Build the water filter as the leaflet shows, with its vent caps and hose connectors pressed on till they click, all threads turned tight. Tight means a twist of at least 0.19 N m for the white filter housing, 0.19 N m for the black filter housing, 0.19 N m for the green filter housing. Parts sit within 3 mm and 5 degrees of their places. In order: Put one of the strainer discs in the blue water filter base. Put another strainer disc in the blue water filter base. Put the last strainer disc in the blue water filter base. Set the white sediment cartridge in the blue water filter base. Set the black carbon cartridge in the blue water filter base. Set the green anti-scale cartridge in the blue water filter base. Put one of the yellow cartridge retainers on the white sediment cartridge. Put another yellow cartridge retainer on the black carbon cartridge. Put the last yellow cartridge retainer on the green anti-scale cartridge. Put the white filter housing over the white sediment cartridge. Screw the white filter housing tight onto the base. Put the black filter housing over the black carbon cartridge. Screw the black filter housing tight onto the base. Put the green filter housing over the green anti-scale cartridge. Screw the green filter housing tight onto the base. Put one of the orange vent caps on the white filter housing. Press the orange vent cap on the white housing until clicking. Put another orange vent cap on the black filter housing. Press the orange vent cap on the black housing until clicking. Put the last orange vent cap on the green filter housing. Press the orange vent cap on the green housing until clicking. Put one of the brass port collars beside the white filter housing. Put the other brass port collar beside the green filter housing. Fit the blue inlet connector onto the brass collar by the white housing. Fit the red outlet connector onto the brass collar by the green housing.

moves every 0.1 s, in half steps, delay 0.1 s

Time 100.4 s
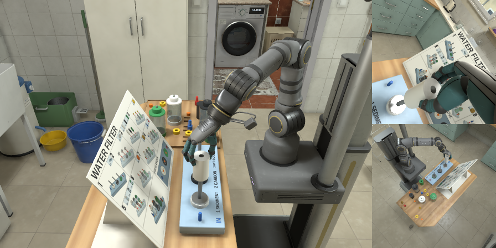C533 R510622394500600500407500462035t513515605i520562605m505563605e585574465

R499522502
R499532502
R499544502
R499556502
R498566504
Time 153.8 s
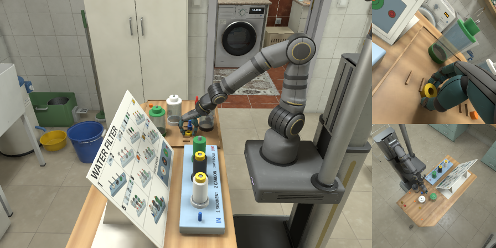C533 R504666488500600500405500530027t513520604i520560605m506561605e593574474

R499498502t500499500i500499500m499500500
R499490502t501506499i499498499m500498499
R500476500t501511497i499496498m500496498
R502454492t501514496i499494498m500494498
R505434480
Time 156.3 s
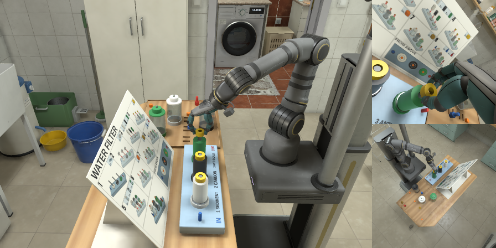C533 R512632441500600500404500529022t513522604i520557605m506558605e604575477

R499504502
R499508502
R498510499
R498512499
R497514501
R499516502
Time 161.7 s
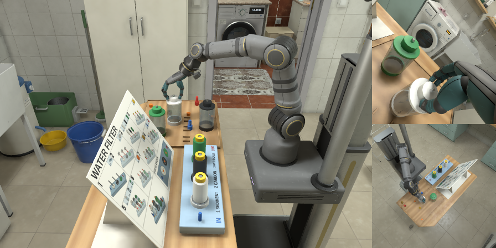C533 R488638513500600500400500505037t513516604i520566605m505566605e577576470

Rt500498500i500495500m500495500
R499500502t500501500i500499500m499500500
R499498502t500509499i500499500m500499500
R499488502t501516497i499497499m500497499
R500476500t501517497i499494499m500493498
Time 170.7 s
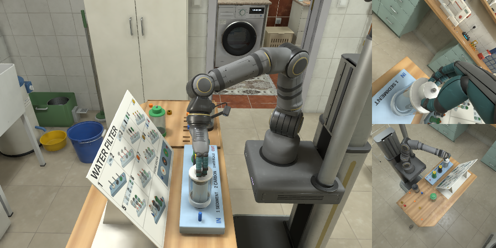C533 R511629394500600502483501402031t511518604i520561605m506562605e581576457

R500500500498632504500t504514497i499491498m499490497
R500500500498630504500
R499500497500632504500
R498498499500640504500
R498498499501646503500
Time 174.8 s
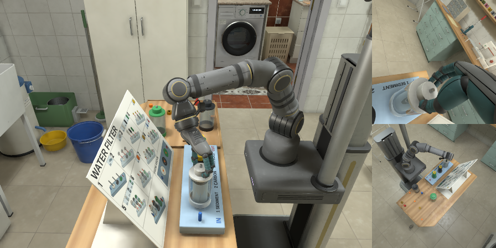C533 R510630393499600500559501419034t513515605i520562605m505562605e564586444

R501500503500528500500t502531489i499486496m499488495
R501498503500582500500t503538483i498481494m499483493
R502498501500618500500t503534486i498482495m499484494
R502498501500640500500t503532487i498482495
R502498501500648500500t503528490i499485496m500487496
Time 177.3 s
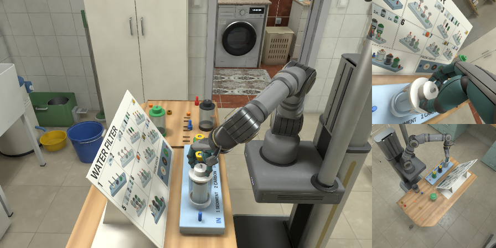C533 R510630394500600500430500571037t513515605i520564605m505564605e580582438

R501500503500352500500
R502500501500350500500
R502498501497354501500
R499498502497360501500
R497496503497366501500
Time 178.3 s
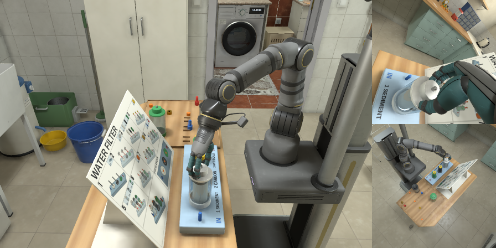C533 R511631394501600502448503415040t513513605i520566605m505566605e585575461

R499494497493348501500
R498496499496348500500
R500498500496352498500
R499500502496372498500
R500502504497398497500
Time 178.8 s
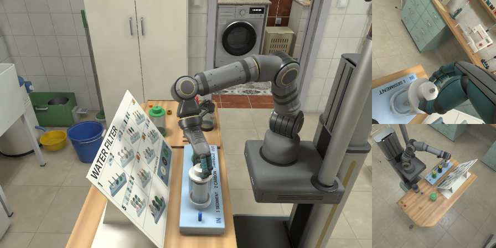C533 R511630393499600501541501409040t513513605i520566605m506566605e569582446

R500502504499436497500
hold
hold
R501498503500496500500
hold
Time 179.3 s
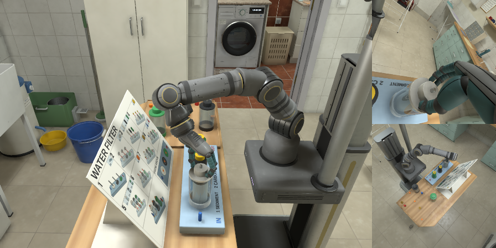C533 R511630393500600500577500436040t513513605i520566605m506566605e559591441

hold
R499498502500502500500t500504500i500497500m500496500
R499498502500506500500t500505500i500495500m500495500
R499498502500524500500t500505500i500495500
R499498502500548500500t501511498i499495499m499496499
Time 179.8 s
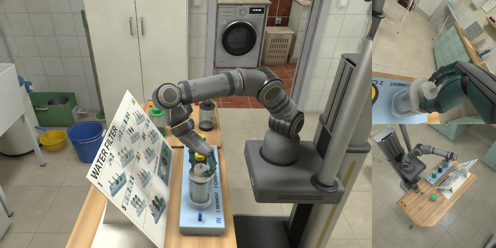C533 R511630394500600500577500436034t513516605i520562605m506562605e559590441

R499498502500584500500t502526492i498489497m499488496e567446531
R499498502500612500500t504537485i498483495m499482493
R502498501499634502500t504533487i498485496m499485494
R501498503499644502500t503530489
R501498503499648502500t502525492i498488497m500488496
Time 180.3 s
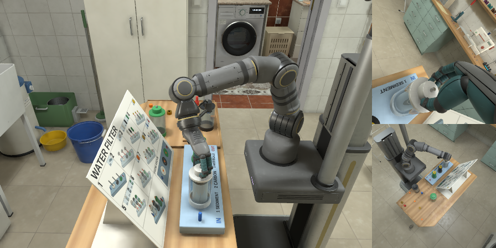C533 R510630394500600501527501404030t513518604i520561605m505561605e570581447

R501500503500648500500t502518496i499492499m501492498
R499500502500642500500t502513497i499494499m501494499
R499500502497636501500t502509498i499495499m500495499
R500500500498630504500t502506499i499496500m500495499
R500498500498628504500t501505499i499496500m500496499
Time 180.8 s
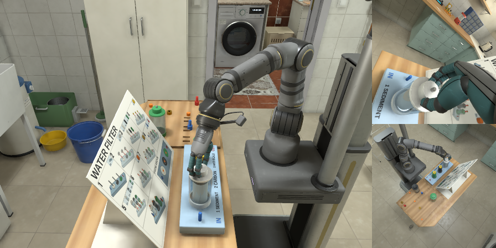C533 R511631394501600502438502421031t512518604i520562605m505562605e585574462

R498498499498632504500t501509498i499493499m500493498
R498498499500638504500t502515497i499490498m500490497
R497498501500644504500t502518495i499488497m500488496
R497498501502650505500t503520495
R497498501502652505500m500489497e476536379
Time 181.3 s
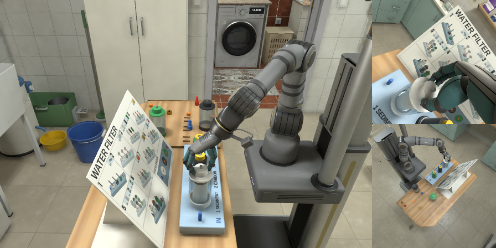C533 R511631394502600500400502496031t512518604i520561605m505562605e587574459

R497498501503652503500t503519495i498490498
R499498502501644503500t502512497i499494499m500494498
R499498502502624501500t500502500i500499500m500499500
R501498503502586501500t500499500i500501500m500501500
R501500503502530501500i500502500m500502500
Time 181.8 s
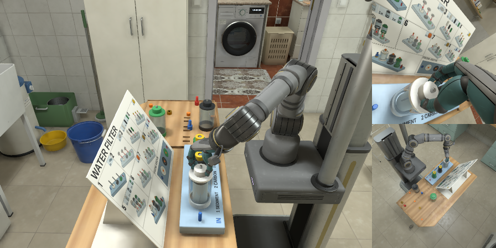C533 R510631393500600499437501578033t511516605i521561605m506562605e581583437

R501500503502472501500t501499500i500503500m500502500
R498498504500418500500t501498500i500503500m500503500
R499498502500382500500m500502500
R499498502500362500500i500501500m500500499
R502500501500354500500m500499500
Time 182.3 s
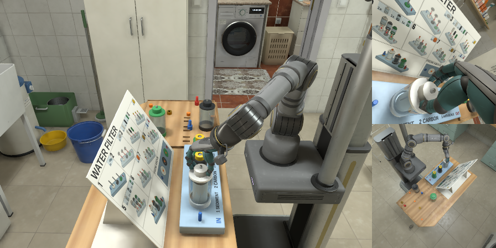C533 R510631394500600500417500556039t512514605i521565605m506566605e582581440

R502500501500350500500
R502500501500352500500t500499500
R501498503497358501500m500501500
R498496504497364501500
R497496503497370501500t501500500
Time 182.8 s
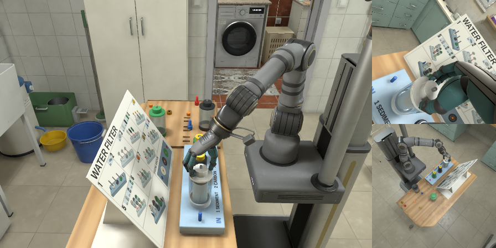C533 R511631393502600501407502464039t512513605i521565605m506565605e587574461

R495496502497372501500
R495496502497370503500
R496496498497362503500
R497494497495354502500i499500500e439524422
R497494497496350500500
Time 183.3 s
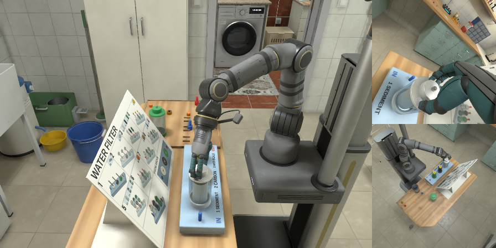C533 R511631394501600502465502406040t513513605i521565605m506566605e584575460

R499496497496348500500
R500498500496348500500t500501500
R499500502496362498500t500505500i500495500m500495500
R500500504497382497500
R500500504499430497500t500501500
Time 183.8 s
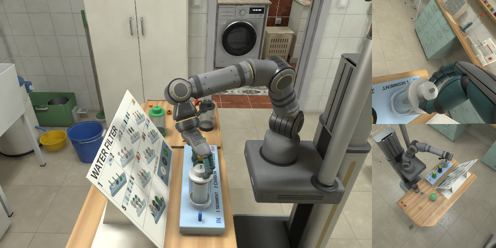C533 R510630393499600501556501417036t513515605i520563605m506563605e567584445

R501500503499486497500t501514497i500495499m499496498
R501500503500548500500t502530490i499487497m499488496e539472516
R501500503500596500500t504541481i498480494m499482493
R502498501500626500500t504537484i498482495m500484494
R502498501498642499500t504536485i497481495m500483494
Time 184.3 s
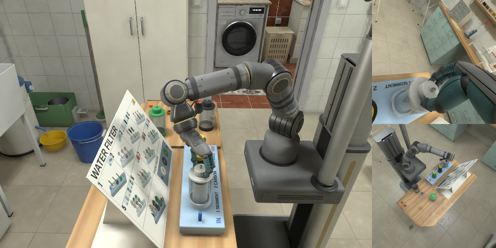C533 R510631394499600501551501414029t513519604i520561605m505560604e565585443

R502500501498648499500t503530489i498485496m500487496
R501500503500652500500t503523493i498489497m499490497
R501500503500648500500t503517496i499493499m499493499
R501500503499640502500t503512497i499495499m500495499
R499500502498632504500t503508499i499496500m500496500
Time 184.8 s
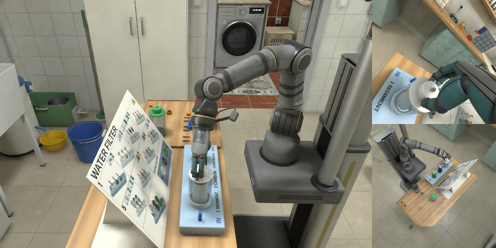C533 R511631394501600502459502409030t511519604i520561605m505562605e583575458

R500500500498628504500t503505499i499496499m500497499
R498500499498630504500t503506499i499494499m500495499
R498500499498636504500t502510498i499492498m500493498
R498500499500642504500t502516497i498490498m500491498
R498498499500648504500t503524493i498486497m500487496
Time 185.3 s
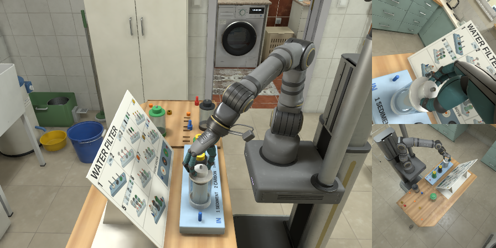C533 R511631394502600501404502471031t513518604i520562605m505562605e587574462

R497498501500650504500t503525492e482528386
R497500501500652504500t503523493i498487497m500489497
R499500502502650505500t503520494i499490498m500491498
R500500500503632503500t503517495i499492498m500493498
R500500500503608503500t503514497i499494499m500495499
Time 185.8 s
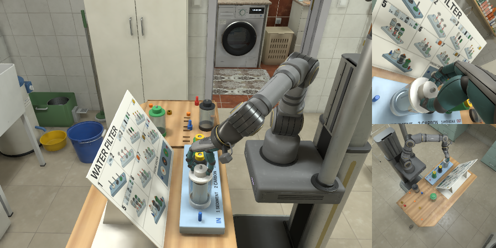C533 R511631394501600500422501562030t512518604i520561605m506561605e583580443

R500500500502572501500t503512498i499495499m500496499
Rt503510498i499495499
R499500502500518500500t503509498m500496499
Rt502510498m500495499
Rt502515497i499492499m500493498
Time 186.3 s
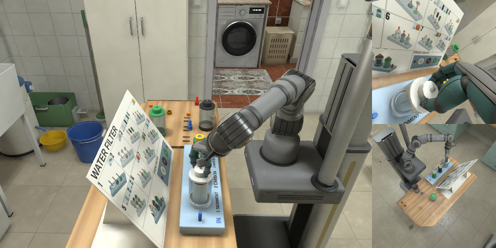C533 R511631393500600500452500588031t513517604i520562605m506562605e578588430

Rt503522495i498489498m499490497
Rt503518496i498491498m499492498
Rt501506499i499497499m500497499
R499500502500496500500t500499500i500501500m501501500
R499498502500478500500t500498500i501501500m501502500
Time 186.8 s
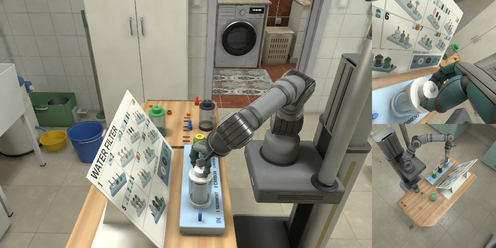C533 R511631393500600500452500588032t513517604i520562605m505562605e578588430

R499498502500454500500t500498500i501502500m500502500
R498498504498420499500t500498500i500502500m500502500
R498498504498390499500t500498500i500502500m500502500
R498498504498368499500i500501500
R499500502500358500500
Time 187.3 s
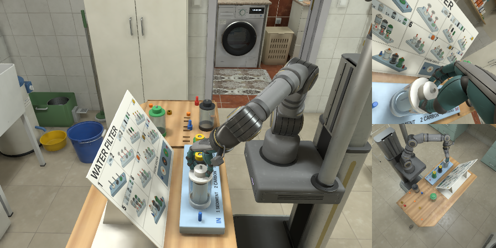C533 R510631394501600500421500562038t513514605i520565605m506565605e582582438

R502500501500352500500
R502500501500352500500
R501498503497356501500
R499498502497362501500t500499500
R497496503497368501500
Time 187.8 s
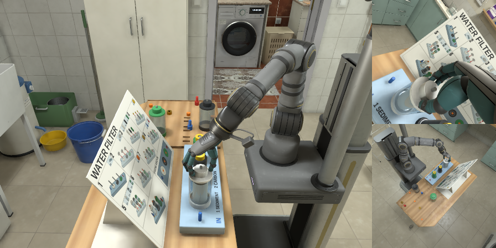C533 R511632394502600501407502463039t513514605i520565605m506565605e587574462

R497496503497372501500
R495496502497372501500
R496496500497364503500
R496494498495356502500
R497494497495350502500i499500500e428532412
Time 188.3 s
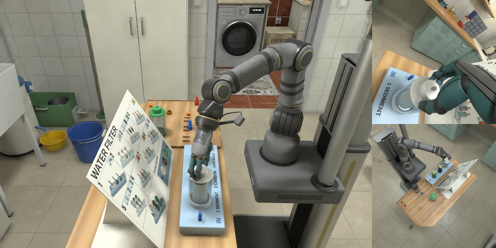C533 R511632394501600503458503409040t513513605i521565605m506566605e585574461

R497496497494348499500
R499498497496348500500
R500500500496354498500t500504500i500496500m500496500
R501500503496374498500t500505500i500495500m500495500
R500500504497408497500t500503500i500498500m500498500
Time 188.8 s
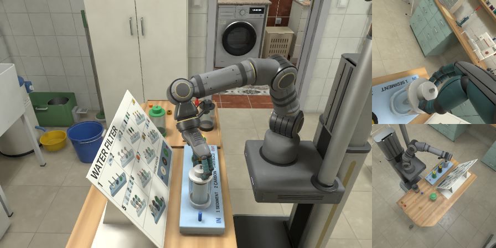C533 R510631393499600501551501414037t513514605i520564605m506564605e569583445

R500500504499466497500t500514497i500495499m500495498
R501500503500524500500t502530490i499486496m499487495
R501498503500578500500t504541481i498479494m499481492e564454529
R502498501500616500500t504538483i498480494m499482493
R502498501500636500500t504537484
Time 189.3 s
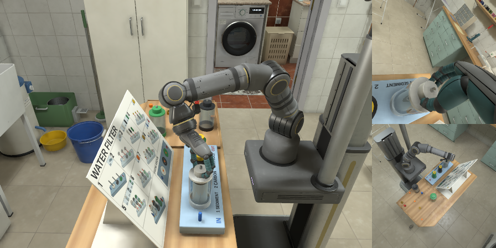C533 R510631394500600501556501417029t513519604i520561605m505561604e564586443

R501498503500648500500t503532488i498484496m500485495
R501500503500650500500t503525492i498488497m500489497
R501500503497650501500t503518495i498492498m500493498
R501500503497642501500t503513497i498494499m500495499
R501500503497636503500t503508499i499496500m500496500
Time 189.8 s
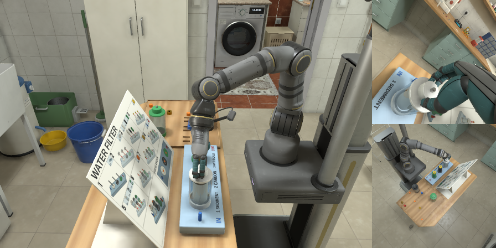C533 R511631394501600502466502406030t512518604i520561605m505561605e582576456

R500500500497630503500t502505500i499496500m500497500
R500500500498628504500t502506499i499494499m500495499
R498500499498632504500t502509498i499492498m500493498
R498500499500640504500i499493499
R498500499500646504500t503514497i499491498m500492498
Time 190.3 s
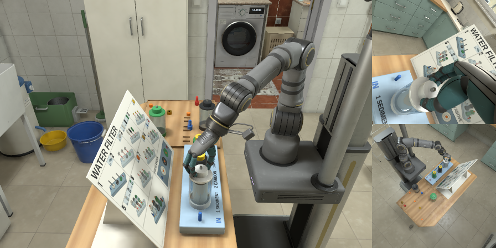C533 R511631394502600501407502464031t513518604i520562605m505562605e587574463

R497498501500650504500t503521494i498488498m499489497
R497498501500652504500t503523493i498487497m499488497e480538375
R499498502500652504500
R500500500501640503500t502512498i500494499m500495499
R500500500501620503500t500501500i500501500m501501500
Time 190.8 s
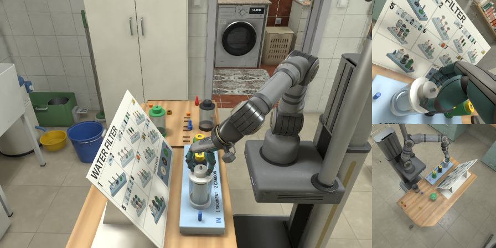C533 R511631394501600499417501556030t513517605i519561605m505560605e584579444

R500500500502576501500t500499500i500502500m501502500
R499500502502520501500t500499500i500502500m500502500
R499500502500460500500t501498500i500502500m500502500
R498498504500410500500t501498500i500502500
R498498504500376500500t501498500
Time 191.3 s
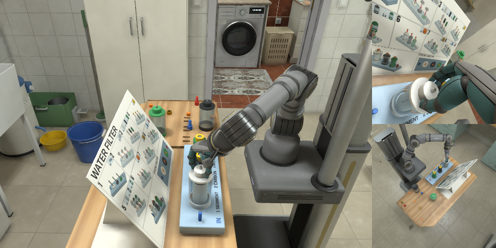C533 R510632393500600500437500577036t513515605i520564605m505564605e580585433

R501498503500360500500
R502500501500352500500
R502500501500350500500
R502498501497354501500
R501498503497358501500m500501500
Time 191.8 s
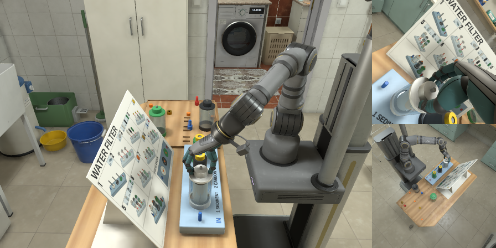C533 R511632393501600501400501497039t513513605i520565605m505564605e586575454

R498496504497366501500
R497498503497370501500
R495496502497372501500
R496496500497368503500
R496494498497360503500
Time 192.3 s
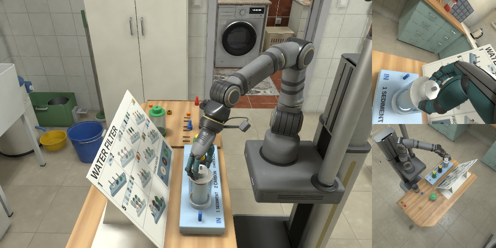C533 R511632394502600502437503422039t513513605i520565605m505566605e586574463

R497494497495354502500e438528415
R497496497496350500500
R499496497494348499500
R500498500496348498500
R501500503496364498500
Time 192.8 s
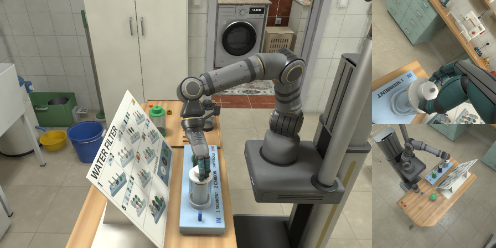C533 R510631393499600501526502404039t513513605i520565605m505565605e575579449

R500502504497388497500
R500502504499424497500
hold
hold
hold
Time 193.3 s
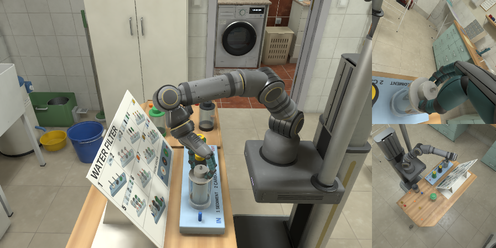C533 R510631394500600500577500436039t513513605i520565605m505565605e560590440

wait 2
Rt500505500i500496500m500495500
R499498502500506500500i500495500
R499498502500520500500t499505500i500495500m500495500
R499498502500540500500t500501500i500499500m500499500
R499498502499570502500t500509498i499497499m500496498e556454526
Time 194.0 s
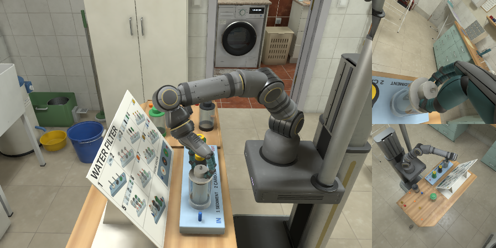C533 R510631393500600501576500435034t513516605i520562605m505562606e559590440

R499498502499594502500t502518495i499493498m500492497
R501498503497604501500t503523494i499490498m500490497
R501498503498604499500
R501498503498600499500t503522494i499490498m499490497
R502498501500596500500
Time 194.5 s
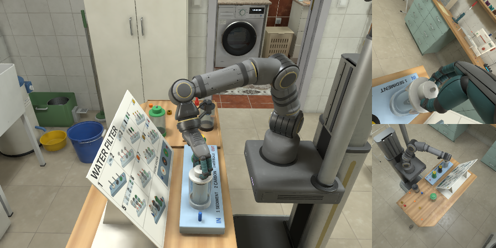C533 R510632394500600500531500405030t512518604i520561605m506561605e572581446

R502498501500596500500t504522494
R502498501500594500500i498490498
R502498501500596500500
R502498501500596500500
R502498501499596502500
